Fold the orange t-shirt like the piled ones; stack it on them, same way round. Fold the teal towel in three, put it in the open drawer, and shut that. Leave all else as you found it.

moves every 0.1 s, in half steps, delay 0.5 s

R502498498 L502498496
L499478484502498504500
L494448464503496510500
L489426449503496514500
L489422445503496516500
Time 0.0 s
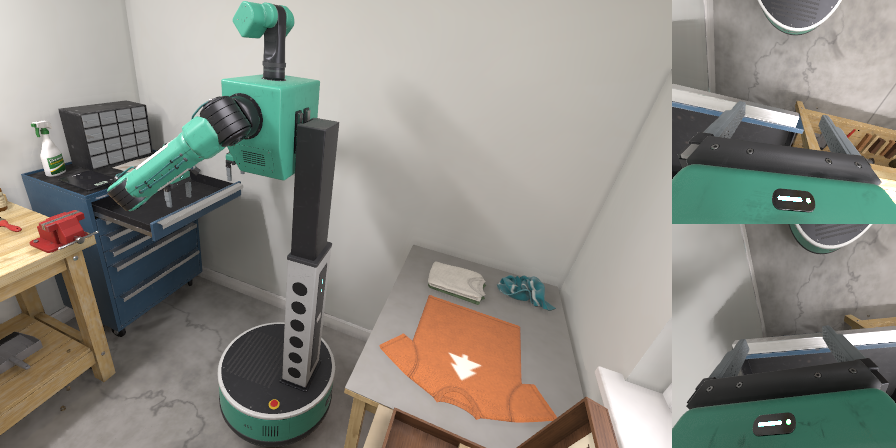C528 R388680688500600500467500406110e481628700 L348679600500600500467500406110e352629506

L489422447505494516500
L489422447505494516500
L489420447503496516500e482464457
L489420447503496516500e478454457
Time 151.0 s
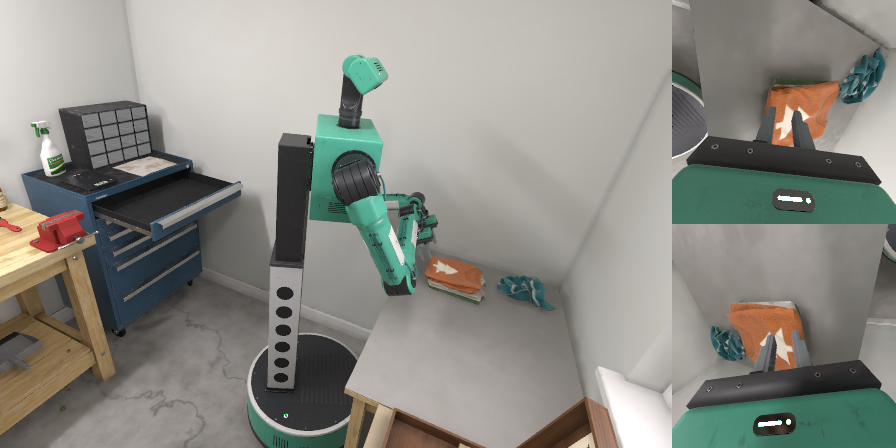C528 R622705566549585481421553532024e572680490 L636705601549585480579447468024e526683648

B531502429
L494496498 B530502433
B527503441
B521503452
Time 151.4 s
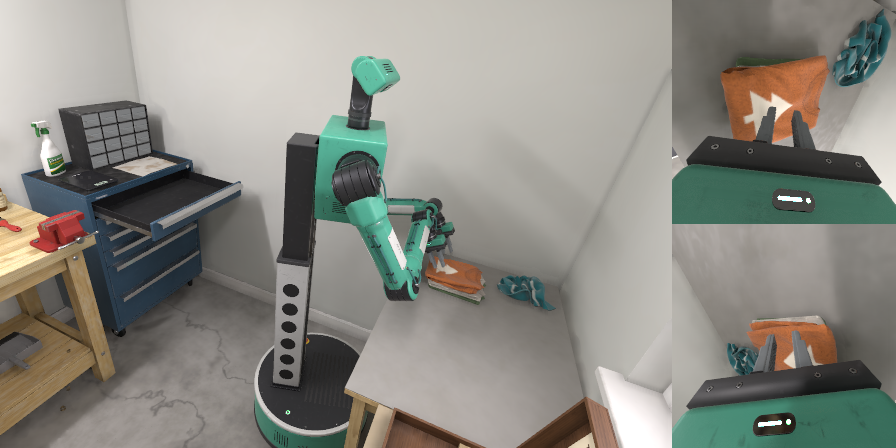C528 R634705550545585474427552543024e574680483 L653705583545585473573447457024e547683645

B515502466
B508501481
hold
hold
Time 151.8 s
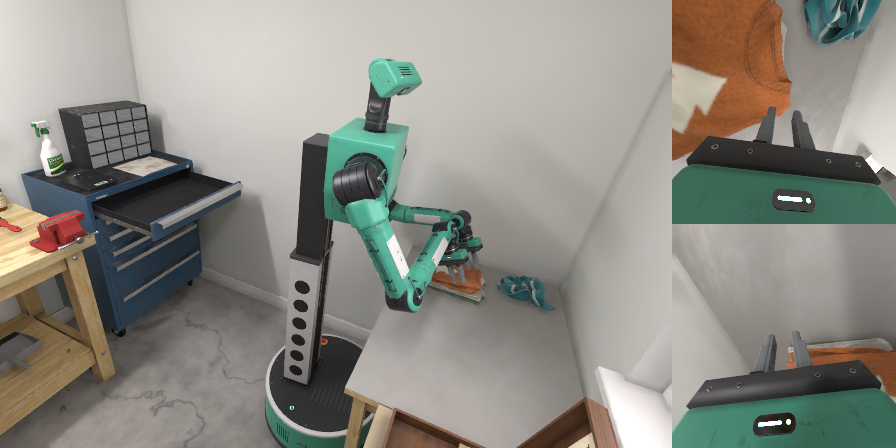C528 R645705528540585466436552556024e573680471 L669705556540585465564447444024e580683635

hold
hold
hold
hold
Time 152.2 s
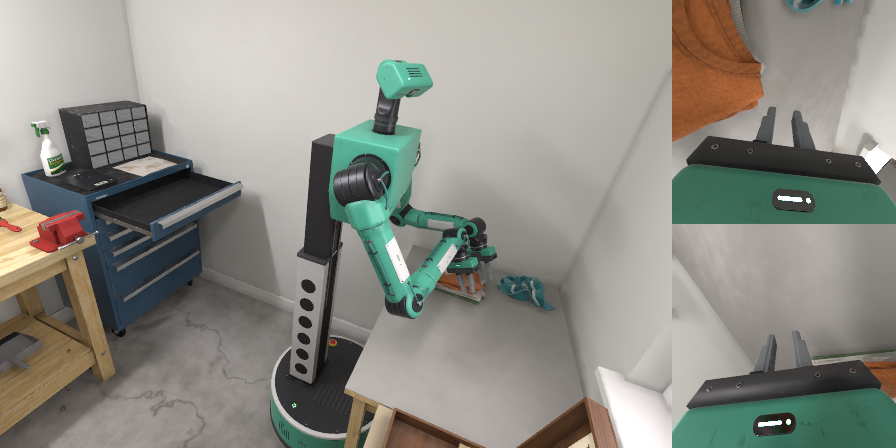C528 R649705514536585462442552562024e572680465 L677705539536585461558448438024e597683628

hold
R496496500500500500516 L498496500500498500516
R498494498502498500500 L504494500498492502500
R502490494504496500500 L512492503498488504500
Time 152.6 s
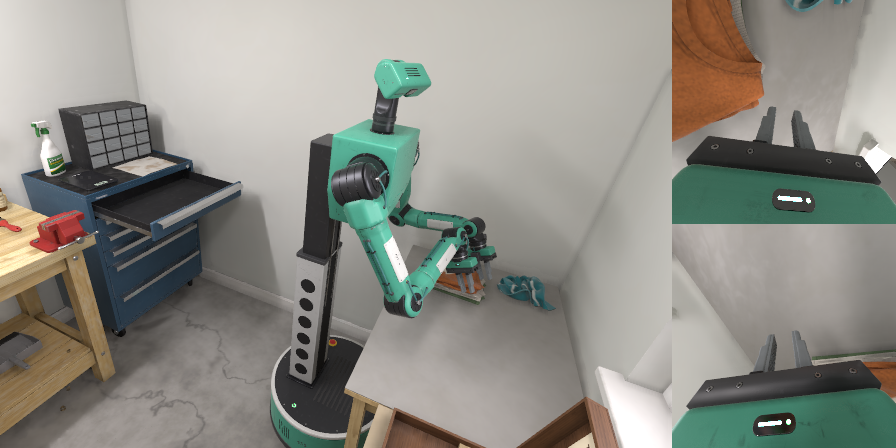C528 R649705514536585462442552562024e572680465 L676705540536585461558447438024e597683628

R502488492506496500500 L514490503498484506500
R502488494506496500500 L516490503496482506500
R502488494504496498500 L516490503496480506500
R502486492504496498500 L516488505498480506500
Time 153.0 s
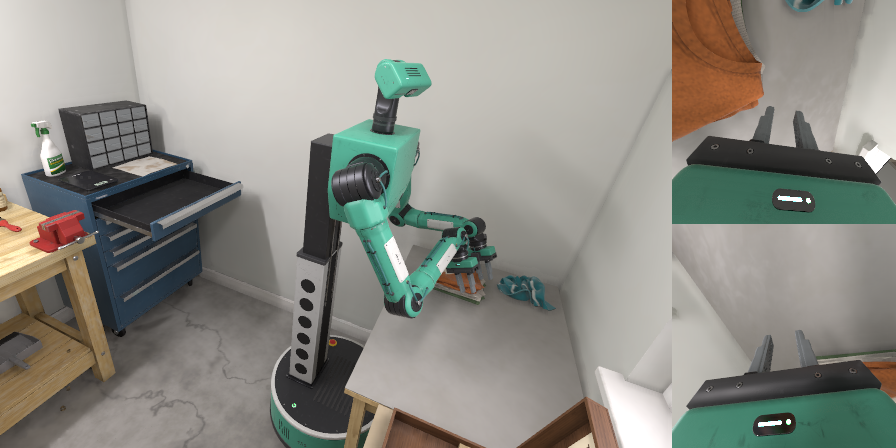C528 R649705514536585462442552562033e572680465 L676705540536585461558447438029e597683628

R502486492506496500500 L516488505498480506500
R502486492506494500500 L518488503496478506500
R502484492506494500500 L520488503496476506500
R502482492508494500500 L522486505496476508500e508508464
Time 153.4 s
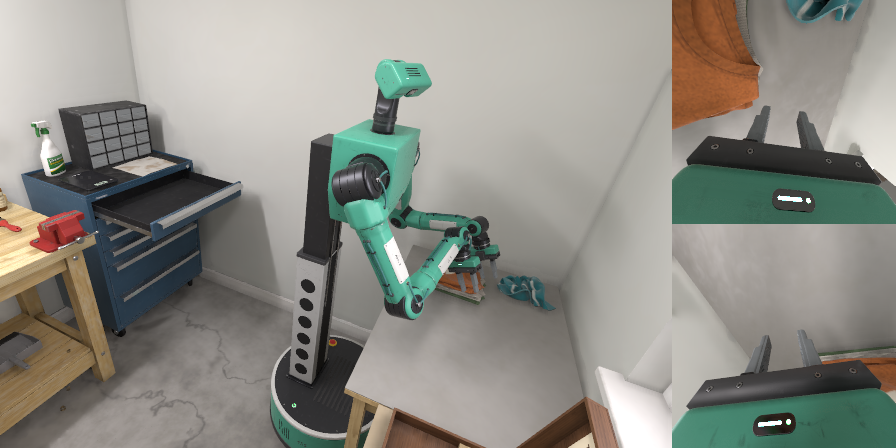C528 R650703513537587467440550562040e572680463 L680703540537586463568449448040e598684625

R504482492508494500500 L522486505496474508500
R505482490508494500500 L524484505496472508500
R505480490508494498500 L524484507494470508500
R505480490508492498500 L526484507493470510500
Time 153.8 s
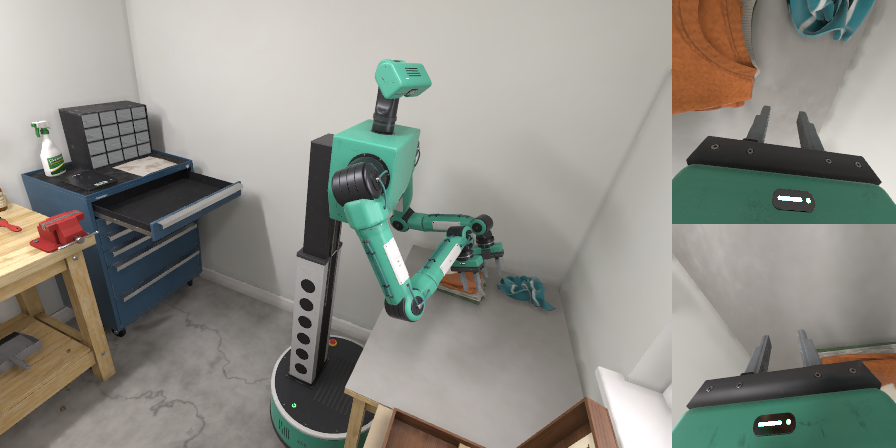C528 R651700511538588471438548562040e572680461 L684701542538586467578451461040e599686620

R505480490508492500500 L526484507493468510500
R505478490510492501500 L528482506495468510500
R505476488510492501500 L528482506493466510500
R505478486510492501500 L528482508493466510500
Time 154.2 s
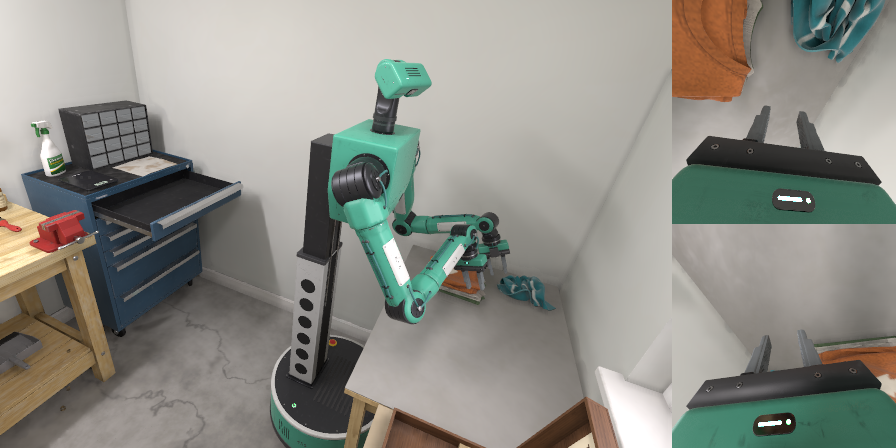C528 R653697510539590478434543562040e572679458 L690698543539587471587455479040e601687613

R507478488510492499500 L528482508493466512500e525498451
R507476490510492499500 L530482508493466512500
R505476490510492501500 L530482506493464510500
R505478490510492501500 L530482508495464510500
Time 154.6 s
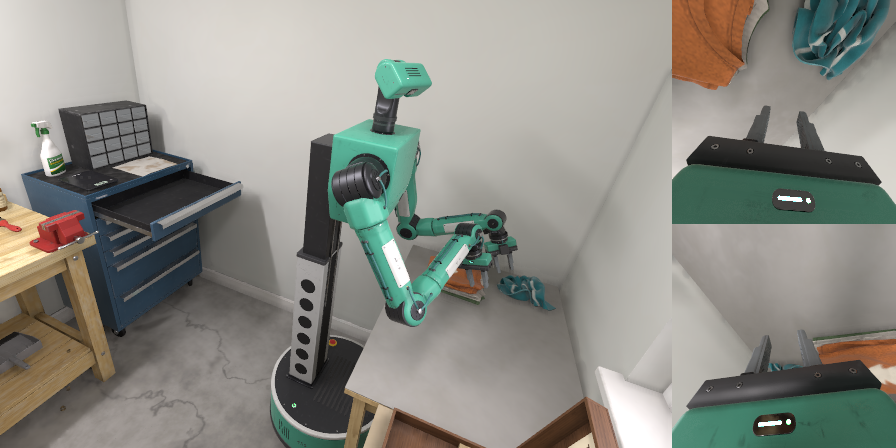C528 R654693508540591486431540561040e572678455 L695696544538589475592460500040e604687605

R505478488508492500500 L528482508495466510500
R505478488508492500500 L526482507493468510500
R505478490510492501500 L526482507493468510500
R504478492510492499500 L526482505493470510500
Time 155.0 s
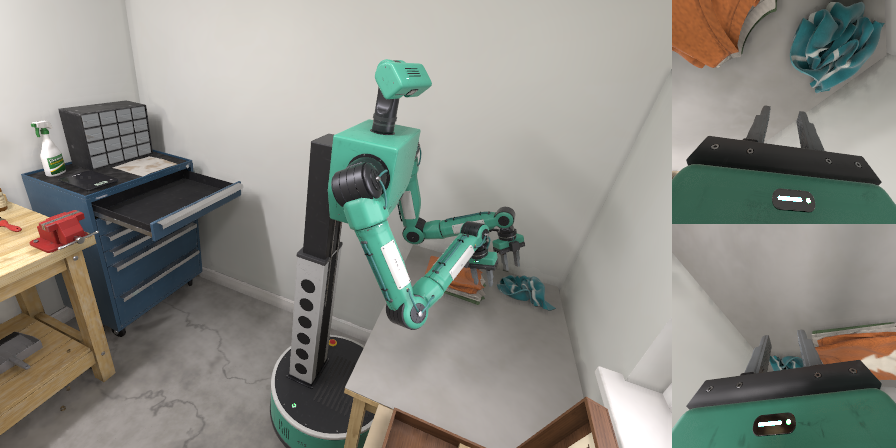C528 R656688506541591496427535559040e572678451 L703692546536591480591470528040e609687596

R505478490508494498500 L524484505495470510500
R503480490508494500500 L522484505496472508500
R502482492508494500500 L522484507496472508500
R502484492506494500500 L520486505496474508500
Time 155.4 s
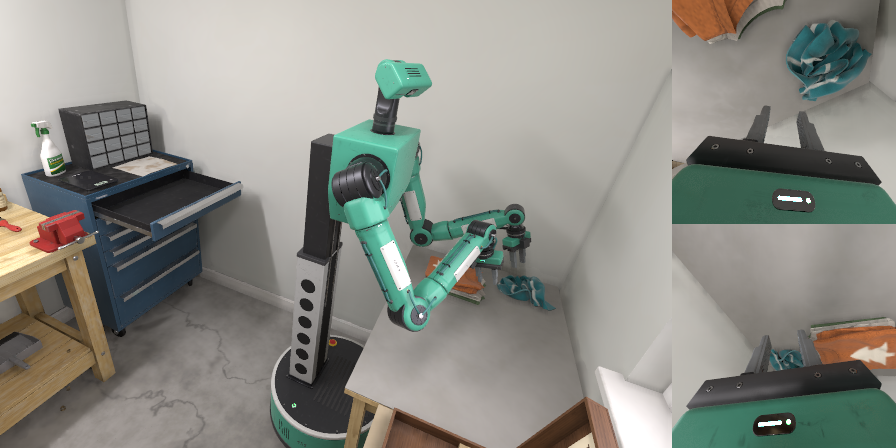C528 R657683503540591505424531557040e572676448 L709689548534593484583479552040e615685588

R504484492506494500500 L518486505496476508500
R502484494506494500500 L518488505496478506500
R502484494506496500500 L516488505496480506500
R502484494506496500500 L514488503496480506500
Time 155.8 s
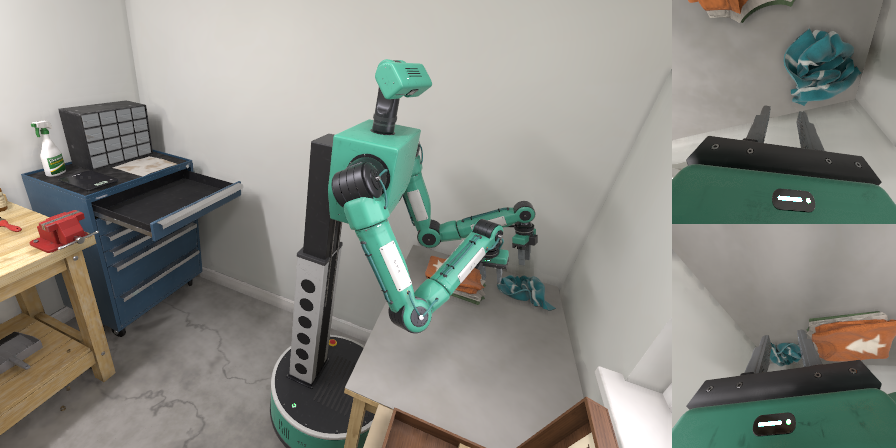C528 R659679501540591513421527555040e572675446 L715686549530595487571487569040e621681582

R500486494506496498500 L514488503496480506500
R500486494506496498500 L514488503498482504500
R500488494504496500500 L512490503498484504500
R502488494504496500500 L510490503498484506500
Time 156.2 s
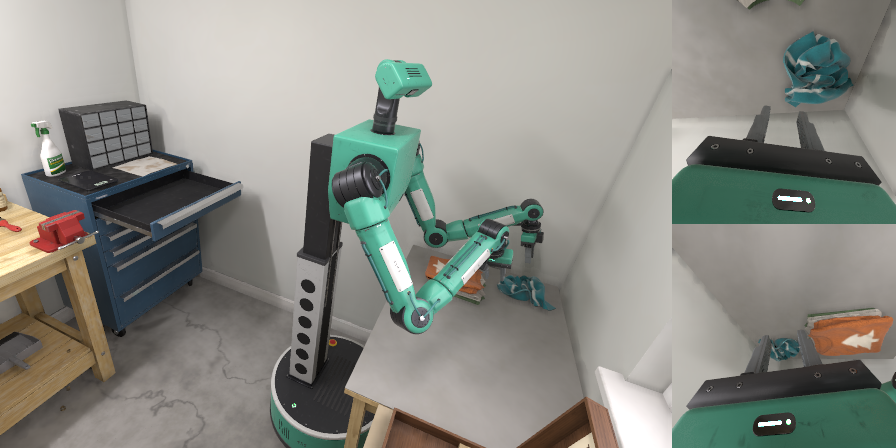C528 R660676500539590518418524552040e573675445 L720683550527596489558493581040e626678577

L506492502498490504500
hold
R496498500
hold
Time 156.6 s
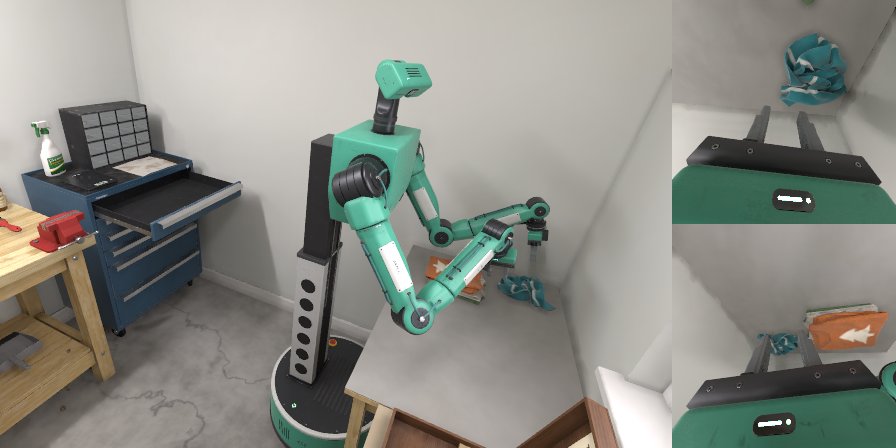C528 R661673499538589524417522551040e573674443 L723681551524597490546498589040e629675574

hold
hold
hold
L498498498
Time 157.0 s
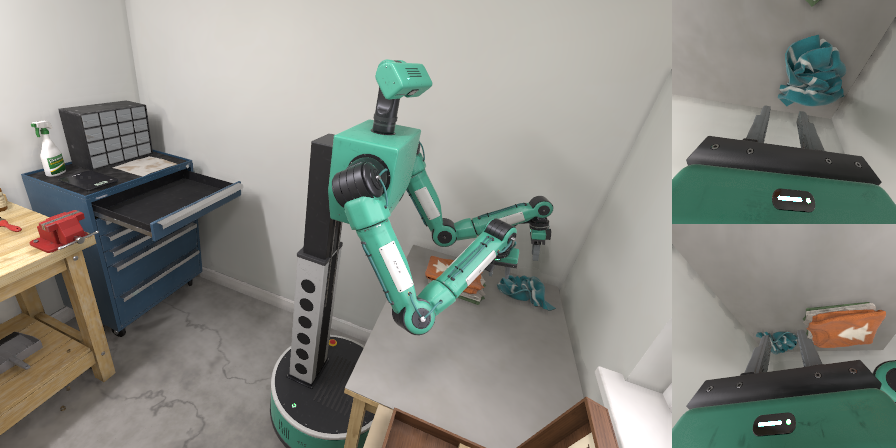C528 R661673498538589525416521550040e574673443 L725681552522597490541500591040e632673572

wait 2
L498498500
hold
Le505498510
L498496500e514498545
Le520496571
Le525490582
L498498502e525484582
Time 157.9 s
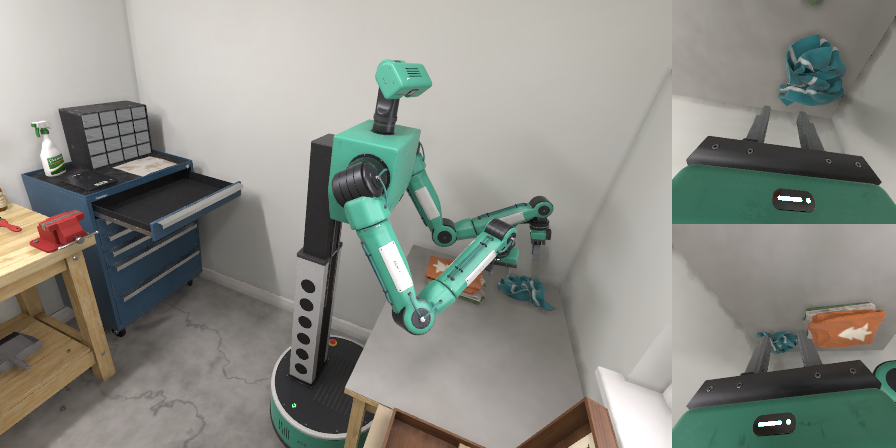C528 R661672498538589525416522550040e574673443 L725681551523597490541500591040e632673572

Le527478582
L498498500e528474580
Le528468576
Le528462572
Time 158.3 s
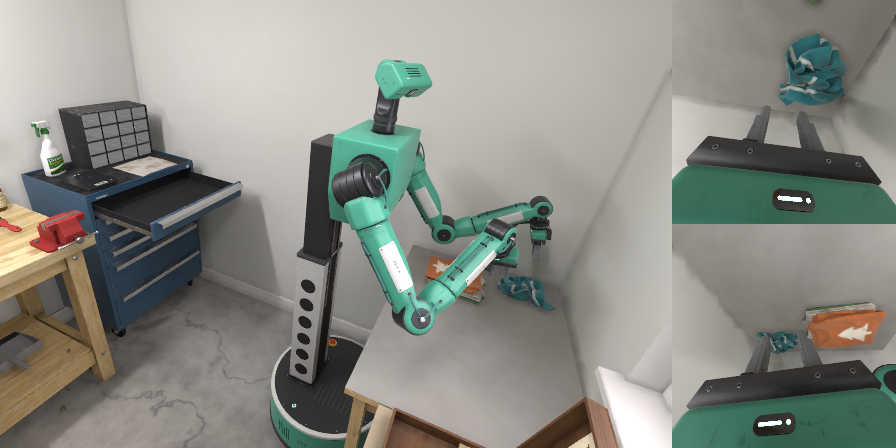C528 R661672498538589525416521550040e574673443 L725680551523597490541500591040e634673581

Le530456570
Le530450566
Le531446560
Le529442556
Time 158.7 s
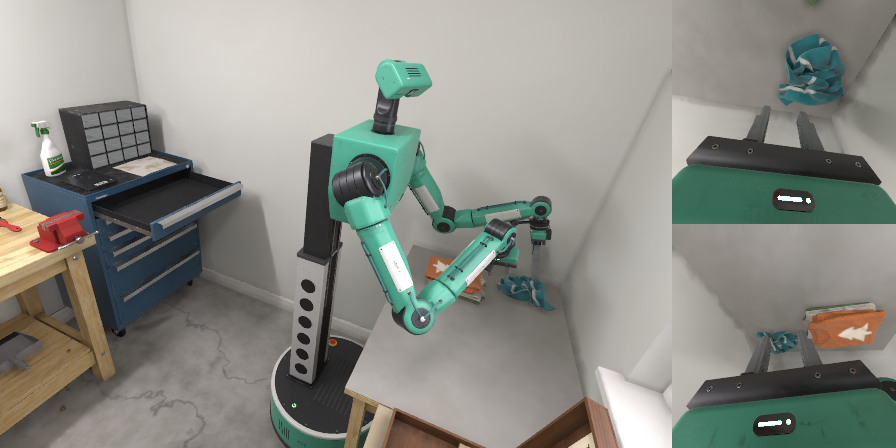C528 R661673498538589525416521550040e574673443 L725680551523597490541500591040e639669598

Le529440550
Le530438544
L498496500500500498500e528436540
R494498494 L484498499500500500500e516454531
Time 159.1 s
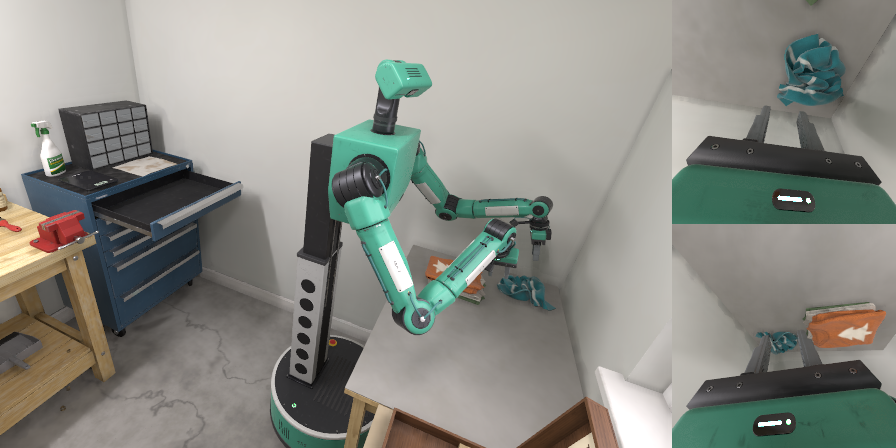C528 R661672498538589525416522550040e574673443 L725681551523597490541500591040e645660613

R491498487 L462500498500500502500e501482520
R496498500 L496496500500500500500
hold
hold
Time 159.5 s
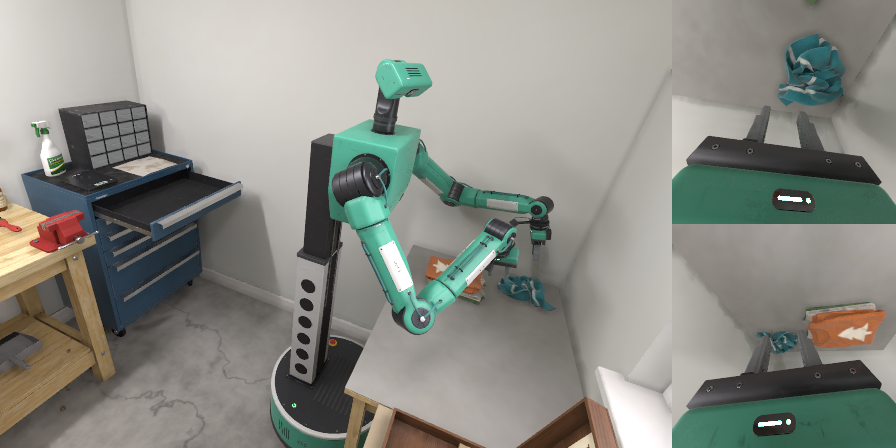C528 R661673498538589525416522550040e573673443 L725681551522597490541500591040e651648624

L498498498
hold
hold
Le497514488
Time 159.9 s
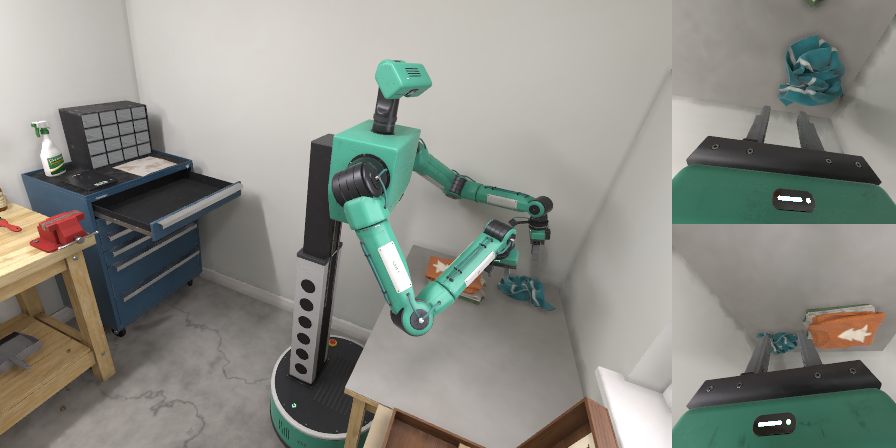C528 R660673497538589525416522550040e573674442 L724680551523597491541499591040e653642628

Le486540471
Le476560457
Le475562451
R498498498 Le475560445
Le473556438
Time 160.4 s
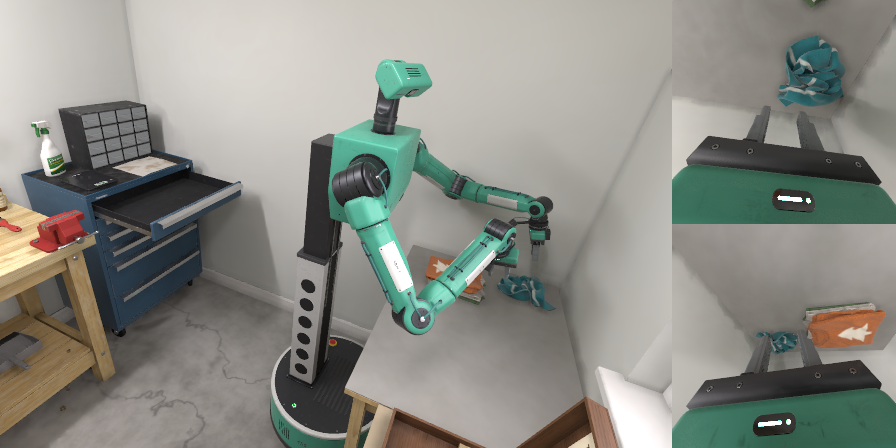C528 R661672498538589525416522550040e573673443 L724681551523597490541500591040e653642628

Le474552434
L496498498e474546430
Le474542426
Le476536427
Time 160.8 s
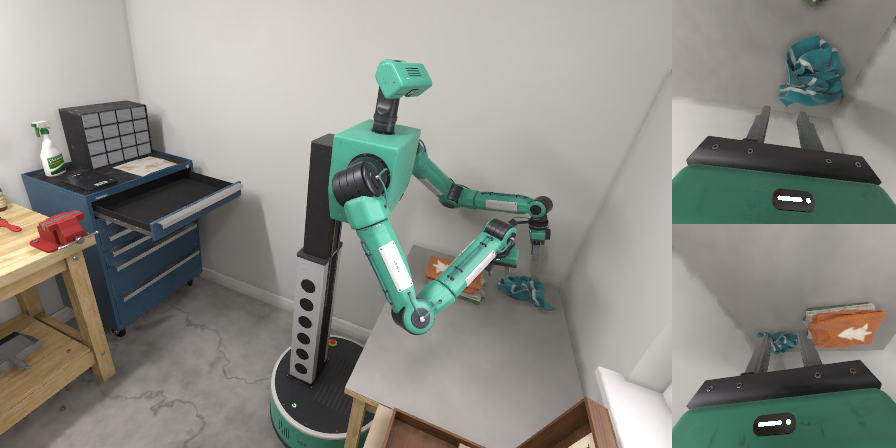C528 R661672498538589525416521550040e573673442 L724681551522597490541500591040e649653621

hold
Le497506480
hold
L496498500
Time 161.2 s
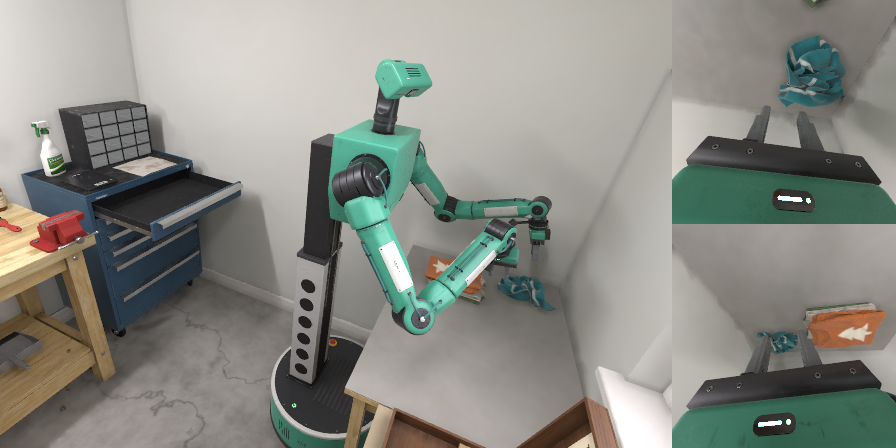C528 R661672498538589525416521550040e573673442 L724681551522597490541500591040e642664608

hold
L494502498
L486516495
L474530495
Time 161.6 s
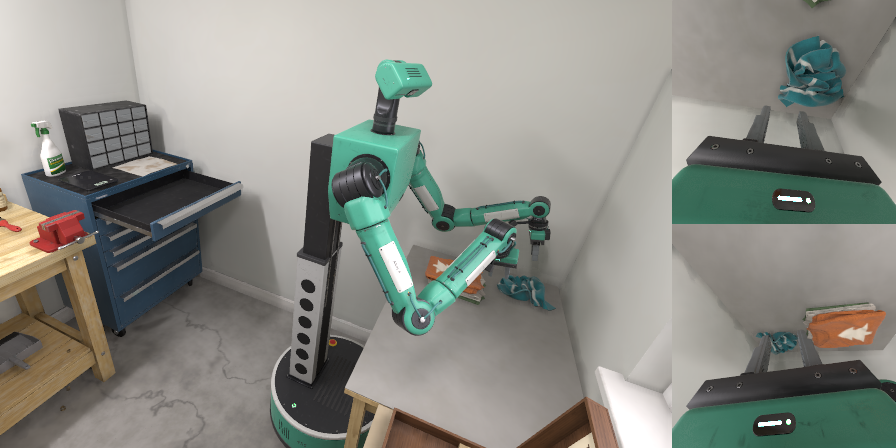C528 R661672498538589525416521550040e573673442 L724681551523597490541500591040e639669599

L466538494498500498500
L462540494498500496500
L458544496
L452548495498500498500
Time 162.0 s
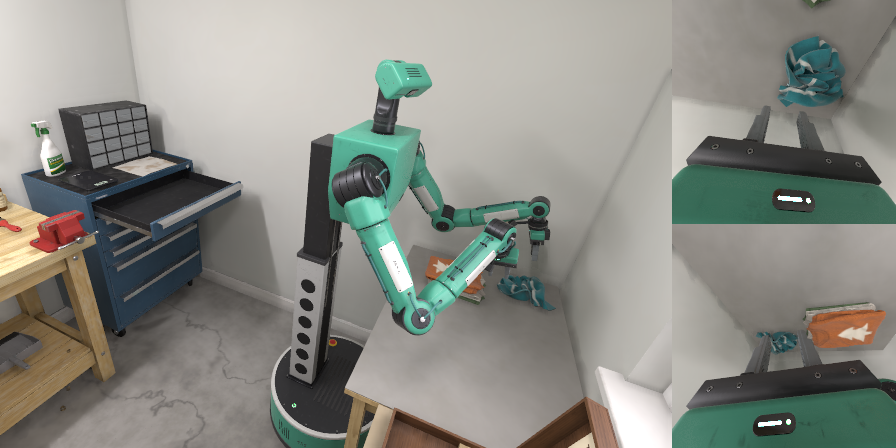C528 R661672498538589525416522550040e573673442 L723681551523597491541499591040e638670599

L444550495498500498500
L438550495498500496500
L432546494
L428544494498500498500
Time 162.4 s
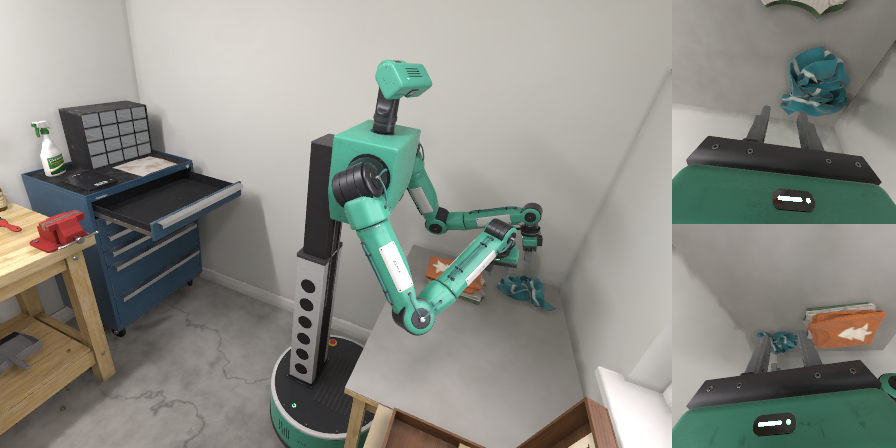C528 R661672498538589525416521550040e573673442 L717689550524597490541500591040e632675601

L428540496
L428536498
L428530498
L432524500
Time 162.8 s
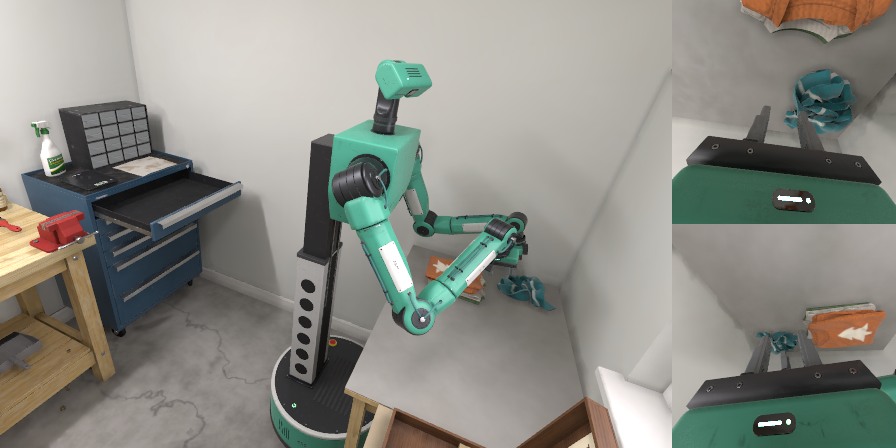C528 R661672498538589525416521550040e573673442 L706700549526596489541500591040e620681604

L438520501
L444516501
L450512501
L456508502
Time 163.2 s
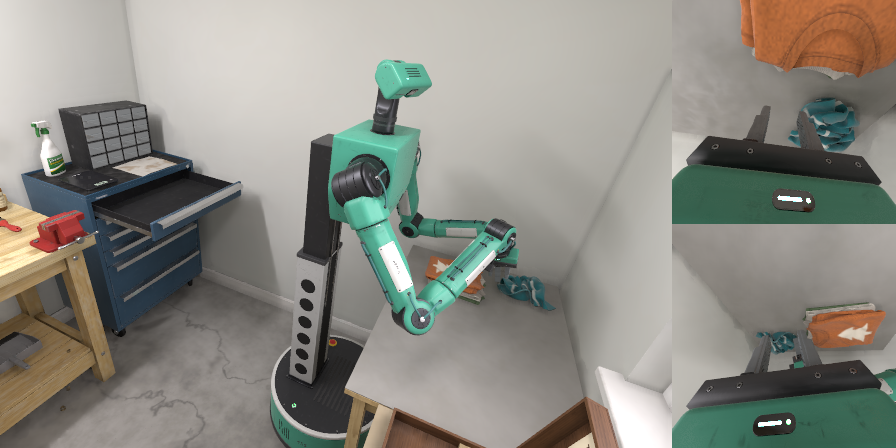C528 R661672498538589525416521550040e573673442 L691709548527596488541500591040e606687609

L472504500
hold
hold
hold
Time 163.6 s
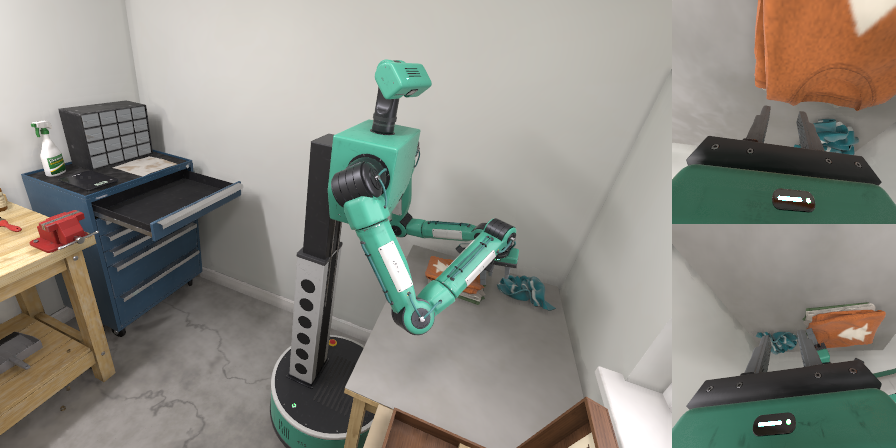C528 R661672498538589525416522550040e574673442 L678714548527596488541500591040e594689612

L498500500
L498506500
L498510500
L498510500
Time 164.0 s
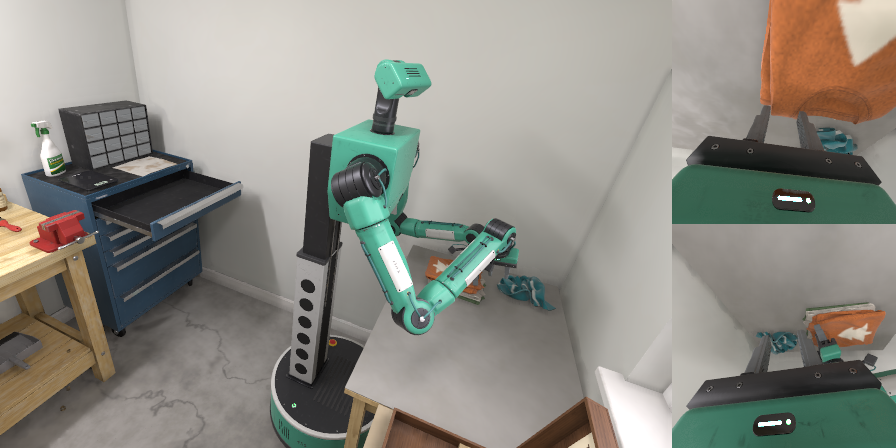C528 R661672498538589525416522550040e574673442 L672716549527596488541500591040e590689614

L498510500
L498510500
L498510500
L496510500
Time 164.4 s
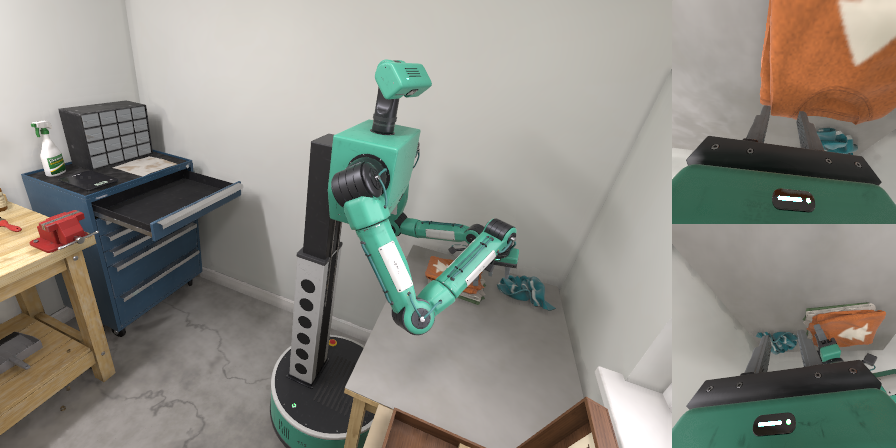C528 R661672498538589525416522550040e574673442 L673716549527596488541500591040e590689614

L496510500
L498508500
L498510500
L498510502
